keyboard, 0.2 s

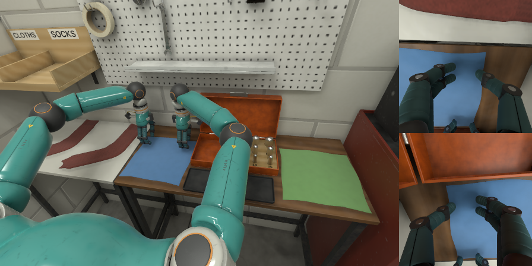R -97 570 690, -1 100 0, -24 0 -97, 36, tips 0 -27 146, 12 26 147, -12 26 147. L -270 569 730, 0 100 0, 24 0 97, 35, tips 0 27 145, 12 -25 146, -12 -25 146. Base. Camera 596, -4 61 79, 100 7 0

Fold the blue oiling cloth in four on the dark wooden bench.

R> f7 x1 L> f7
